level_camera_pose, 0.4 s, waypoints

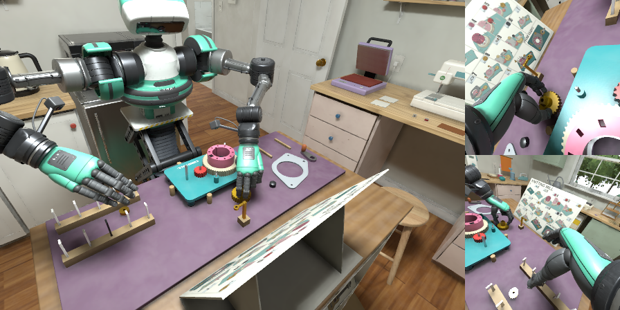R -253 381 412, 36 89 29, 87 -21 -44, 96, tips 15 -12 123, 21 104 125, 4 106 126, -13 106 122, -27 101 104. L 50 504 550, 0 100 0, -1 0 100, 38, tips 15 -21 125, 24 -74 125, 6 -74 126, -10 -40 66, -22 -39 60. Base. Camera 558, 2 57 82, 100 -4 0
R437595353536589529587479456096t500500500i500500500m500500500r500500500l500500500 L512626388500600500499500600038t500500500i500500500m500500500r500500500l500500500 B500500500

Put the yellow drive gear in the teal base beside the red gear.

Rt500500501i500502500m500499500l500503498 L512627388500600501499499600038t500498500i499503501m500503500r500499500l501501499
